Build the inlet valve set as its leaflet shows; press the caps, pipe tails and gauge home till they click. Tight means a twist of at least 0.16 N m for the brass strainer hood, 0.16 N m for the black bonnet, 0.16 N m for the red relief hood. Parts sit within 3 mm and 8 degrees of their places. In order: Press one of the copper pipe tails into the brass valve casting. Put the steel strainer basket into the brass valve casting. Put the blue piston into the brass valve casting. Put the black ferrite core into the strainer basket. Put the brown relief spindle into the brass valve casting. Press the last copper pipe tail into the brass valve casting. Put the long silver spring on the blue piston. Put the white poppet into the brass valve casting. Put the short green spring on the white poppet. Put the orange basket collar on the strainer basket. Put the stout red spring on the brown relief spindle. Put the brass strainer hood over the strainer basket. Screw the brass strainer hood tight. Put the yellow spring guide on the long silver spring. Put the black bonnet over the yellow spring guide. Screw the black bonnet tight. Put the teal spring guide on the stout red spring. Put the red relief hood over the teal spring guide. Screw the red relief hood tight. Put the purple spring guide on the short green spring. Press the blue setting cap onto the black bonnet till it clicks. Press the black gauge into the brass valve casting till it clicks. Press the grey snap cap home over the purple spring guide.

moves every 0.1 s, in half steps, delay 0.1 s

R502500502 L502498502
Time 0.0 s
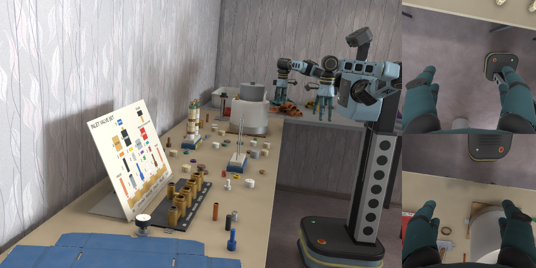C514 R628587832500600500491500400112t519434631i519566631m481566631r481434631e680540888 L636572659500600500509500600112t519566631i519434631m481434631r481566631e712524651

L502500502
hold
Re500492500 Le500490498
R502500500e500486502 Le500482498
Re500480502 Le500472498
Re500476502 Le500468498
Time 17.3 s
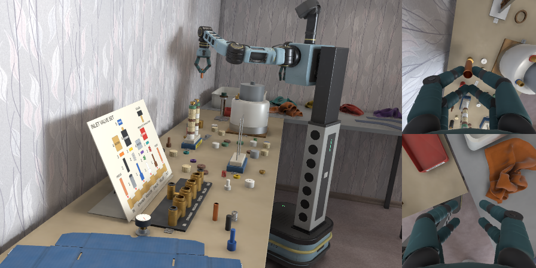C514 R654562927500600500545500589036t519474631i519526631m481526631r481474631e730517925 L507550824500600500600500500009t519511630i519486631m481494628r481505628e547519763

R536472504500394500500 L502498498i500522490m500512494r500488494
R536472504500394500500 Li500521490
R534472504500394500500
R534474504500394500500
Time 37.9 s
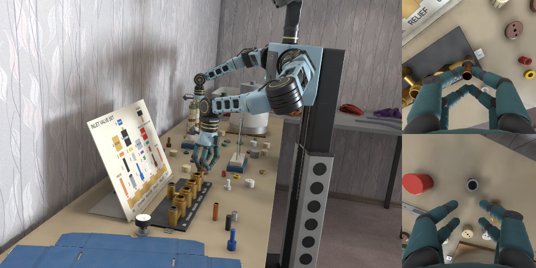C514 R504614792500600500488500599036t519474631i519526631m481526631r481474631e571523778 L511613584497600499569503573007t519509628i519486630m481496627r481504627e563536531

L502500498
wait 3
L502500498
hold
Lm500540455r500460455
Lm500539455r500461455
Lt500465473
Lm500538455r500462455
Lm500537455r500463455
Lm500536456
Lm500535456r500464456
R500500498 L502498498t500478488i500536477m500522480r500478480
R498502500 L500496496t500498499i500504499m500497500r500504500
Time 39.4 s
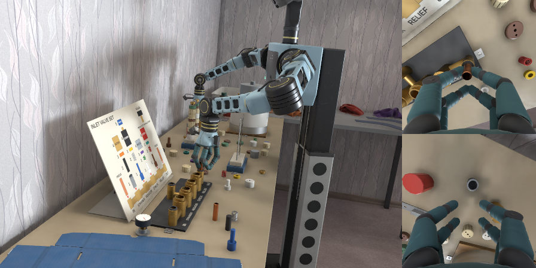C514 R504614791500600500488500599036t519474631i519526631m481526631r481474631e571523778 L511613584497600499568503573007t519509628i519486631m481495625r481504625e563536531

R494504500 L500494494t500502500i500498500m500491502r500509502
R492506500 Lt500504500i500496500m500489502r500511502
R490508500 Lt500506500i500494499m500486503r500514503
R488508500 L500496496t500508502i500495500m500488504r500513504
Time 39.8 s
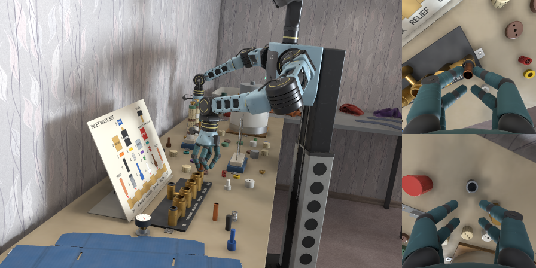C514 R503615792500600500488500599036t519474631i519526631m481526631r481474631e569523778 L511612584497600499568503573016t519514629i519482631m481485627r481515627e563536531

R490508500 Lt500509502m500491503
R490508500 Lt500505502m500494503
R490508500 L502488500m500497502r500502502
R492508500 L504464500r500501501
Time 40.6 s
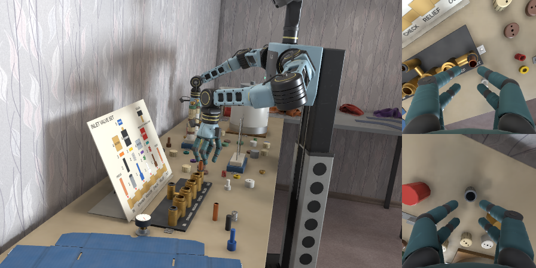C514 R499618792500600500488500599036t519474631i519526631m481526631r481474631e564525776 L512602577497600499561502579027t519522631i519479631m481476631r481523631e569530527

R494506498 L533472352502436498500m500501500r500499500
R494506498 L535490340502430500500
R496508500 L535500336500428500500m500501500r500499500
R498508500 L535506336500426500500m500501500r500499500
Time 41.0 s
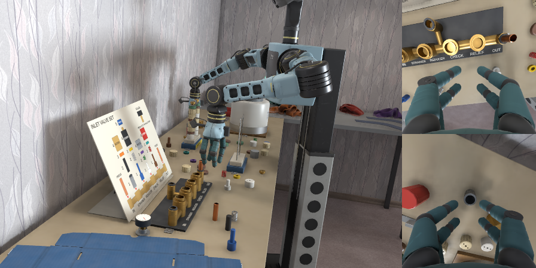C514 R498619792500600500488500599036t519474631i519526631m481526631r481474631e562526776 L517599554498600500530501596027t519522631i519479631m481477631r481523631e584519524

R498506500 L537510336500428498500
R498506500 L535510334500428500500
R498504500 L535512334500428500500
R498506500 L535512334500428500500e522490502
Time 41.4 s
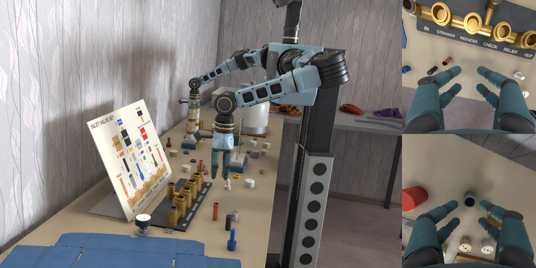C514 R497620792500600500488500599036t519474631i519526631m481526631r481474631e561526775 L522600528499600500491500600027t519522631i519479631m481478631r481522631e592514524

L537512336500428500500e512504500
R500506500 L537514336500428500500e500508500
L537516340498430500500e486518496
R502504500 L535520346498432498500e472522498
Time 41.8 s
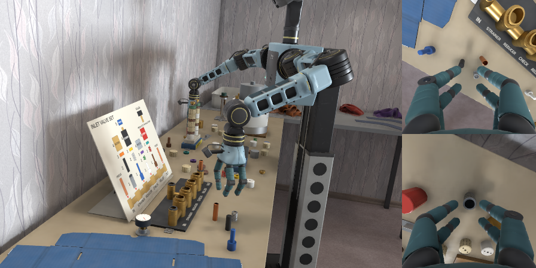C514 R497621792500600500488500599036t519474631i519526631m481526631r481474631e560527775 L527603503499600501453499588027t519522631i519479631m481478631r481522631e593514524

R502504500 L529522366498440498500
R502504500 L525524394498452498500
R502504500 L516524426498468500500
R502504500 L510524458498482500500
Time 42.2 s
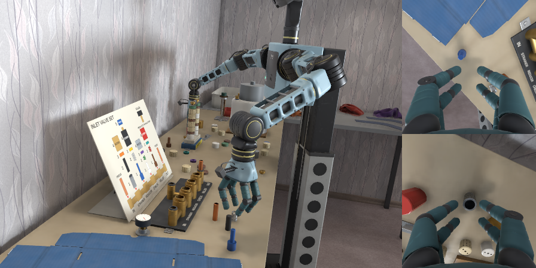C514 R497622792500600500488500599036t519474631i519526631m481526631r481474631e560527775 L531606484500600501430499571027t519522631i519479631m481478631r481522631e588518524

L504520480
L502514494498496500500
hold
hold
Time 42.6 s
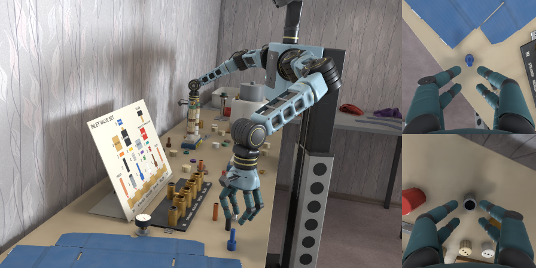C514 R497622792500600500488500599036t519474631i519526631m481526631r481474631e560527775 L531609481500600500427500569027t519522631i519479631m481478631r481522631e586520524

hold
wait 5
R502502502
L502498502
hold
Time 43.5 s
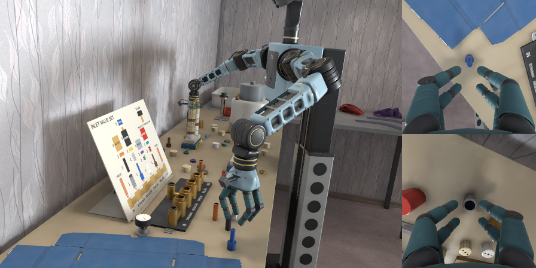C514 R497623792500600500488500599036t519474631i519526631m481526631r481474631e560527774 L531609482500600500427500569027t519522631i519479631m481478631r481522631e586520524

hold
hold
R500498502t500505500i500495500m500495500r500505500 L502502500t500498499i500503499m500504499r500496499
L502506500t500491497i500513496m500514496r500486496
Rt500505500i500495500m500495500r500505500 L502508502t500496499i500507498m500507498r500493498
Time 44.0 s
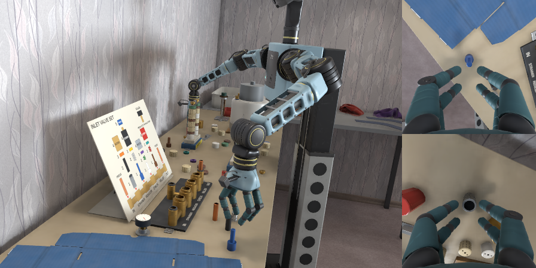C514 R497623792500600500488500599029t519477631i519523631m481523631r481477631e560527774 L531609482500600500427500569021t519519630i519482630m481482630r481518630e586520524

Rt500505500i500495500m500495500r500505500 L502510502t500490497i500516494m500515494r500484494
R502500502t500501500i500499500m500499500r500501500 L502510502t500504502i500494502m500494502r500506502
Rt500511496i500483494m500483494r500517494 L502510502i500492503m500492503r500508503
Rt500521491i500468484m500468484r500532484 L502510500
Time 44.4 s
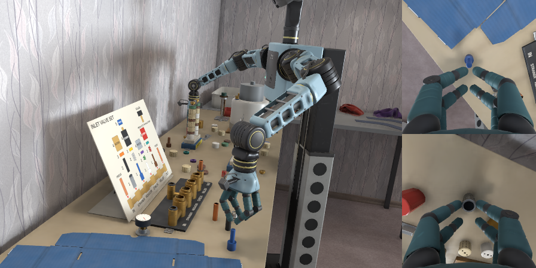C514 R497623793500600500488500599021t519481631i519518631m481518630r481482630e560527774 L531611482500600500427500569015t519517630i519486629m481486629r481514629e585521524

R502496500t500525488i500463479m500464479r500536479 L502510500
R506474492500498500500t500522489i500467481m500478486r500522486 L502510500
R514448478500494500500t500517493i500473487m500486493r500514493 L502510502
R528422448500488500500t500502501i500496499m500494498r500506498 L502510502
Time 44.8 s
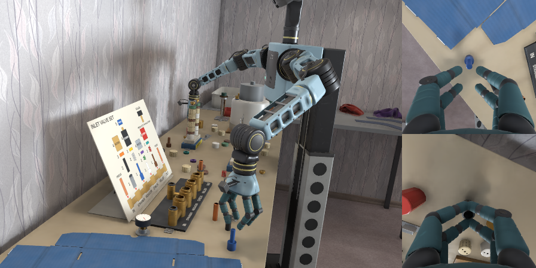C514 R497620792500600500487500599000t519493626i519503625m481505626r481495626e562526775 L531613482500600500427500569023t519520631i519481631m481480631r481520631e584521524

R544404418500480500500t500490505i500514506m500512505r500488505 L502510502
R555400398500474500500 L502508500
R544424416500478500500 L502506500
R528456450 L502502500
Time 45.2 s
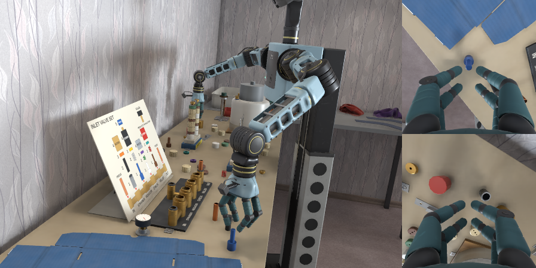C514 R504605779499600501476499597014t519484630i519515631m481515630r481485630e575521779 L532614482500600500427500569023t519520631i519480631m481480631r481520631e584522524

R512482478
hold
hold
hold
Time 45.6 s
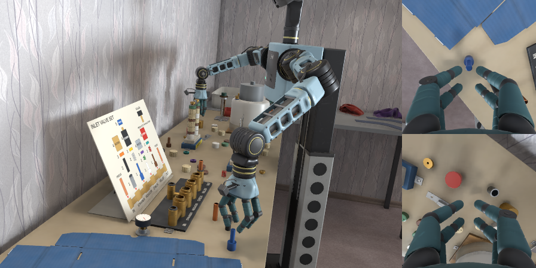C514 R505603776500600501473499596017t519483631i519517631m481517631r481483631e577521779 L531614482500600500427500569023t519520631i519480631m481480631r481520631e584522524

L500492502500482500500
L496488504500468500500
L496500504500466500500
L498516504500476500500
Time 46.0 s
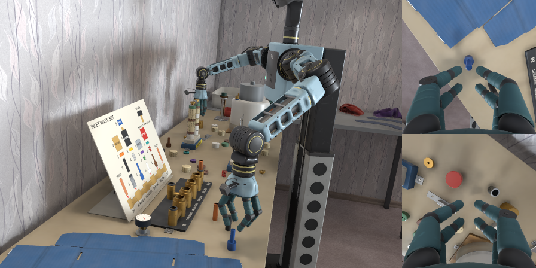C514 R506603776500600500473500596017t519483631i519517631m481517631r481483631e577521779 L531614482500600500420500559023t519520631i519480631m481480631r481520631e584522524

L500528502
L500530502
L500526502
L502518500
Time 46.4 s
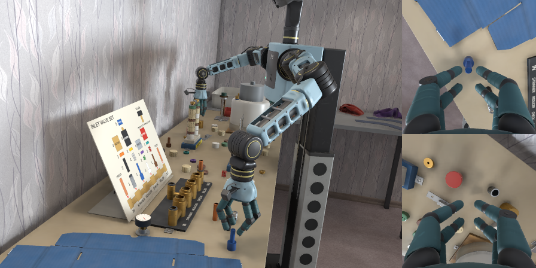C514 R505603776500600500473500596017t519483631i519517631m481517631r481483631e577521779 L530618483500600500417500555023t519520631i519480631m481480631r481520631e582524524

L502512500
hold
L502502502500500500500
hold
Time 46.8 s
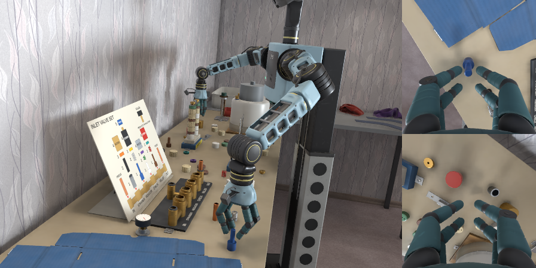C514 R505603776500600500473500596017t519483631i519517631m481517631r481483631e577521779 L530620483500600500417500555023t519520631i519480631m481480631r481520631e581525524

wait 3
R500502506500504500500t500491500i500509500m500509500r500491500 Lt500495500i500505500m500505500r500495500
R498502510500508500500 L504498498
R498504514500512500500 Lt500495500i500505500m500505500r500495500
R498504514500514500500 Lt500495500i500505500m500505500r500495500
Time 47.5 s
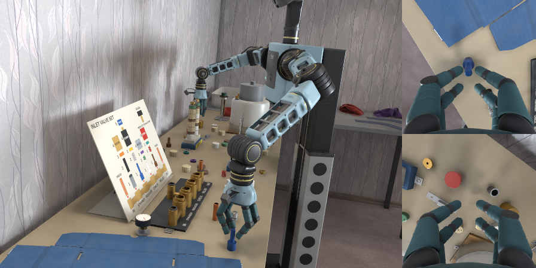C514 R505604776500600500476500597032t519476631i519524631m481523631r481477631e576521779 L531620483500600500416500555016t519516631i519484631m481484631r481516631e581525524

R498504516500516500500 Lt500496500i500505500m500505500r500495500
R498504514500514502500 Lt500490496i500515494m500515494r500484494
R498504514500514502500 Lt500479489i500531482m500530482r500469482
R498504514500514500500 L502494502t500475484i500537473m500535474r500465474
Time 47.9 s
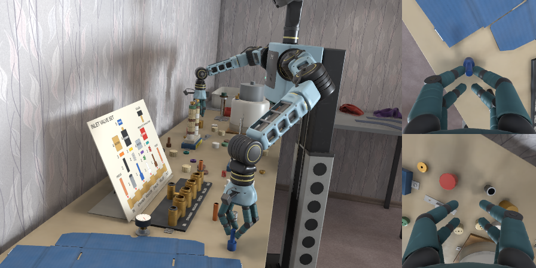C514 R504604779500600500483500599035t519474631i519526631m481526631r481474631e576521779 L531620482500600500416500555007t519512631i519488631m481493629r481507629e581525524

R498506516500514500500 L502472506500502500500t500479489i500532479m500525483r500475483
R498506516500516500500 L504444518500504500500t500481490i500531480m500524485r500476484
R496506518500516500500 L508420554500516500500
R496506518500518500500 L511410592500528500500
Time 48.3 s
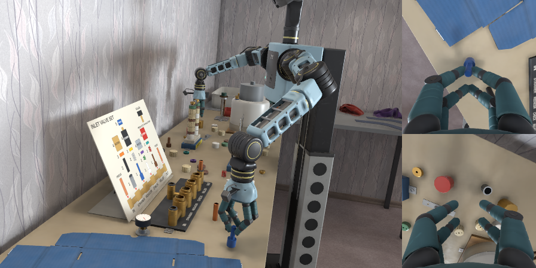C514 R504605781500600500491500600035t519474631i519526631m481526631r481474631e575521779 L531615484500600500417500556005t519510629i519488631m481495628r481505628e585520524

R496506520500518500500 L515418628500538500500i500531481r500477485
R496508520500518500500 L515434652502546500500
R496508520500518502500 L515452668502552500500e558456512
R496508518500518502500 L511466676502554500500
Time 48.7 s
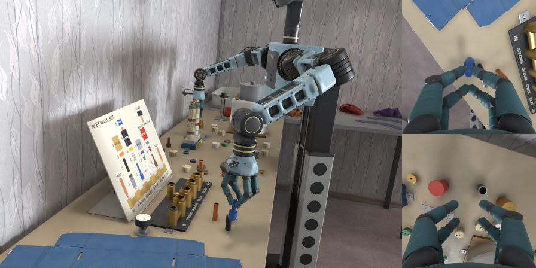C514 R503606784500600500501500600035t519474631i519526631m481526631r481474631e573522778 L533603503500600499430501571006t519510629i519488631m481495628r481505628e597510525

R496508520500518500500 L507474678502556500500t500482491m500523485
R496508518500518500500 L505480678504556500500
R498508518500518500500 L501482678504556500500
R498508514502516500500 L497484680504558498500i500530482m500522486r500478486
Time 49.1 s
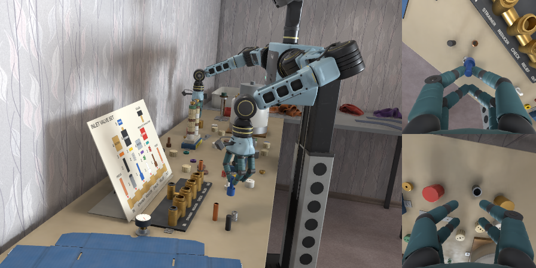C514 R502608787500600500511500599035t519474631i519526631m481526631r481474631e572522778 L533599530499600499454501589006t519510630i519488631m481495628r481505628e601507526

R498508512502512500500 L491486680502558498500
R498508508500508500500 L487486678502558500500
R498508506500506500500 L481486676502558500500
R500506506500506500500 L479484674502558500500t500483492
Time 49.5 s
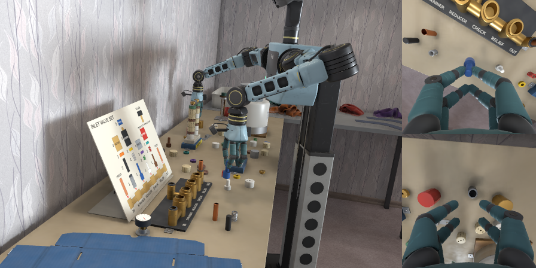C514 R501609789500600500517500598035t519474631i519526631m481526631r481474631e570523778 L532597558500600499483501599006t519510630i519488631m481495628r481505628e592513524

R500506504500506500500 L473484674502558500500m500522487
R500508504500506500500 L469484672502558500500e354608525
R500508506500506500500 L463484672502558502500e340606549
R500508506 L457482670502560502500i500529483m500521487r500479487
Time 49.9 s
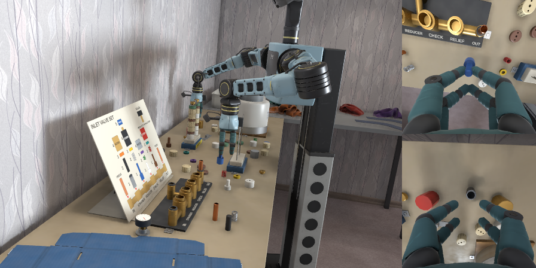C514 R501611790500600500521500598035t519474631i519526631m481526631r481474631e569523778 L527594585501600500515500599006t519510630i519489631m481495628r481505628e571529527

R502506504500504502500 L453482670502560502500
R502506502 L449482668502560500500t500484493i500528484m500520488r500480488
L445484668502560500500
R502502500500502500500 L441486666500560502500
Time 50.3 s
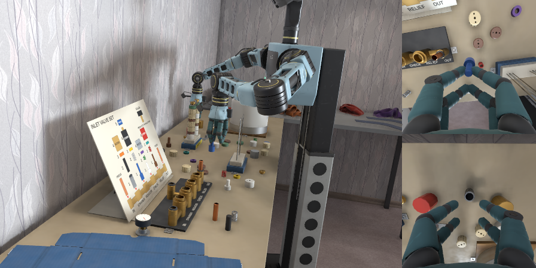C514 R501612790500600500523500597035t519474631i519526631m481526631r481474631e569523778 L519592611501600500545500589006t519511630i519489631m481495628r481505628e545542543

R502502498 L437490664502560502500i500527485m500519489r500481489
R502502498 L433496660502558502500t500485493i500526485m500518489r500482489
R502502498 L433510648502556502500i500525486m500518490r500483490
R502502498 L437524630502550502500m500517490
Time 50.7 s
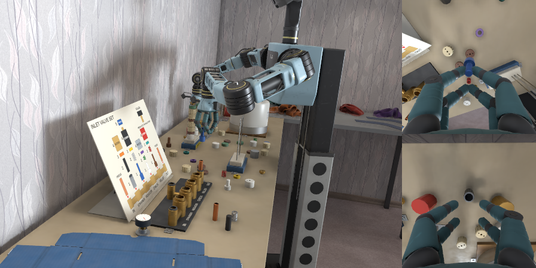C514 R501613791500600500523500597035t519474631i519526631m481526631r481474631e569523778 L509591637501600499571500570006t519511630i519489631m481495628r481505628e529544567

R502502498 L453532594502536502500
R502502498 L470534558502522502500t500486494m500517491
L486526526
hold
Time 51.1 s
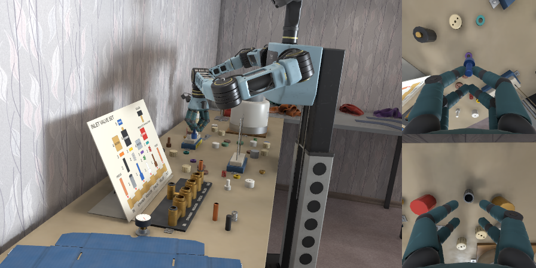C514 R501613791500600500523500597035t519474631i519526631m481526631r481474631e568523777 L501595652501600499583500555006t519511630i519489631m481494628r481505628e524544579

hold
Li500524487m500516491r500484491
L500500498502500502500
hold
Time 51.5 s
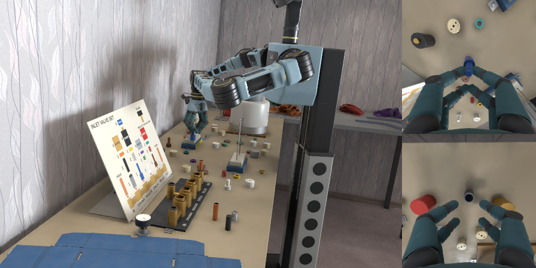C514 R501613791500600500523500597035t519474631i519526631m481526631r481474631e568524777 L501597652500600499584500555006t519511630i519489631m481494628r481505628e525545580

hold
Lt500487495i500523488r500485492
hold
hold
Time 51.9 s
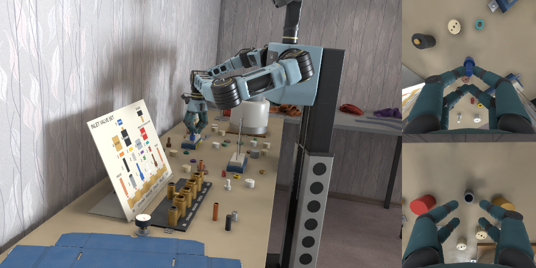C514 R501614791500600500523500597035t519474631i519526631m481526631r481474631e568524777 L501597652500600500584500555006t519511630i519489631m481494628r481505628e525545579

Li501522488m500514492r500486492
Lt500488495i501520490m500513493r500487493
R504498496 L502498496t499489495i501519490m500512494r500488494
Li501518491m500511494r500489494
Li501518491
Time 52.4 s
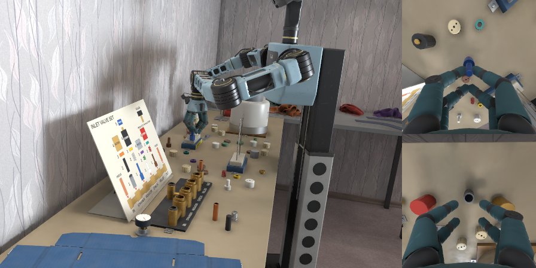C514 R501614791500600500523500597035t519474631i519526631m481526631r481474631e569523778 L501597652500600500584500555006t519511631i519489630m481494628r481505629e525545579

Li501518491
R502496498 Li501519491
Lm500512494r500488494
hold
R502500498
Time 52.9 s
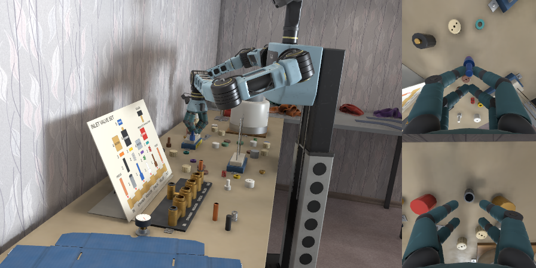C514 R501613790500600500523500597035t519474631i519526631m481526631r481474631e569523778 L501597652500600500584500555006t518511631i519489631m481494628r481505629e525544579

R502516498
R502532500
R500542500
R500540498 L502500498
R502532498
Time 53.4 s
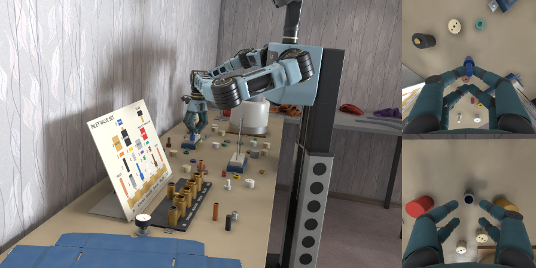C514 R501618791500600500523500597035t519474631i519526631m481526631r481474631e566525777 L501597652500600500584500555006t518511631i519489631m481494628r481505629e525544579

R502524498
R502514498
hold
R502502498
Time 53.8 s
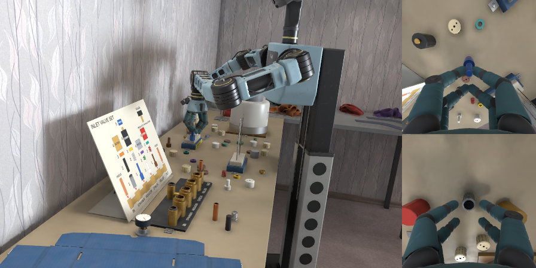C514 R501622791500600500523500597035t519474631i519526631m481526631r481474631e564526776 L501597652500600500584500555006t518511631i519489631m481494628r481505629e525545579

hold
hold
hold
hold
Rt500504500i500495500m500495500r500505500 L512494476
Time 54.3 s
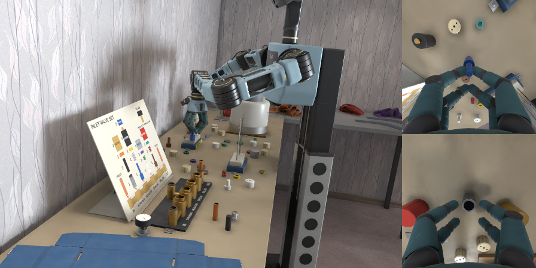C514 R501623791500600500523500597035t519474631i519526631m481526631r481474631e564526776 L501597652500600500584500555006t518511631i519489631m481494628r481505629e525545579

R502498498502498500500 L522490452
Rt500504500i500495500m500495500r500505500 L536482416
Rt500504500i500495500m500495500r500505500 L547478390
Rt500504500i500496500m500496500r500504500 L557474370
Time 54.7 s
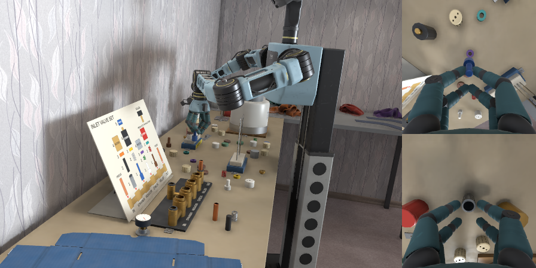C514 R501623791500600500523500597026t519479631i519521631m481520631r481480631e564526776 L505595642499600500584501554006t518511631i519489631m481494628r481505629e528544568

R502496498t500500501i500499500m500499500r500501500 L561472362
Rt500509497i500485495m500486495r500514495 L563470358
R502492498t500518492i500472486m500473487r500527487 L563472360498502498500
R506472490t500524488i500465480m500467481r500533481 L559474368
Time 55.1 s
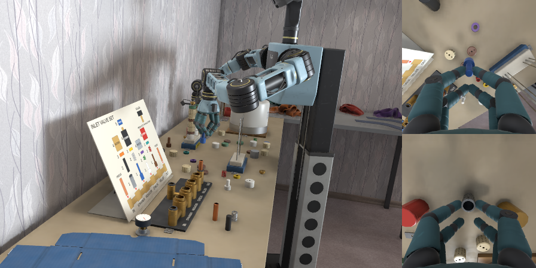C514 R501622791500600500522499597018t519482630i519516630m481509627r481491627e564526776 L514590621499600501584501554006t518511631i519489631m481494628r481505629e539540548

R510444478500496500500t500520491i500470484m500479488r500521488 L553476384
R524412454500488500500t500516494i500473487m500486493r500514493 L540482412
R536390428500478500500t500514495i500476489m500489495r500511495 L528486440
R547376406500472500500t500513496i500478490m500491496r500509496 L516492466
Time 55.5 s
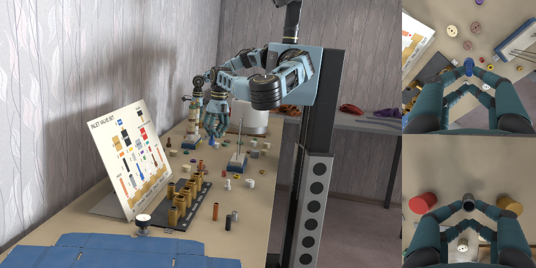C514 R503612785500600501518500598017t519483630i519516630m481506626r481495626e572523778 L520587606499600500584500554006t518511631i519489631m481494628r481505629e552534536

R551374394500468500500t500512496i500480492m500493497r500507497 L508496482
R553374386500466500500t500510497i500483493m500495498r500505498
R553376380498466498500t500509498i500485495m500497499r500503499 L502500496
R551380376498464498500t500507498i500487496m500499500r500501500e542496502
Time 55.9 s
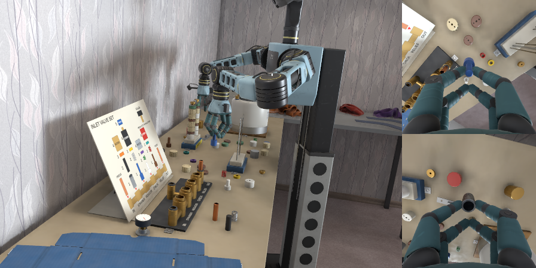C514 R511592768499600501500499600018t519482630i519516631m481506627r481494627e585519779 L521587604500600500584500554006t518511631i519489631m481494628r481505629e554534534

R547384372500464498500t500506498i500489496m500501500r500499500e522500500
R545390366500462498500t500504499i500492497m500503501r500497501e500502500
R541392362500460498500t500503499i500494498m500504502r500496502
R537396358498460498500i500495499m500505502r500495502
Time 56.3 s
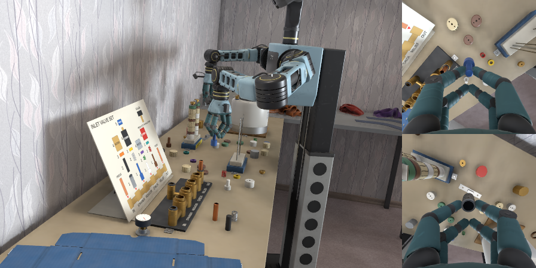C514 R517574748499600501480499598019t519482631i519517631m481509628r481491628e587519779 L521587604500600500584500554006t518511631i519489631m481494628r481505629e554534534

R533402354498460496500t500503500
R527412348500458496500i500495499
R521424342500456498500e370476479
R511448334500454498500t500502499i500495498m500502500r500498500e346470465
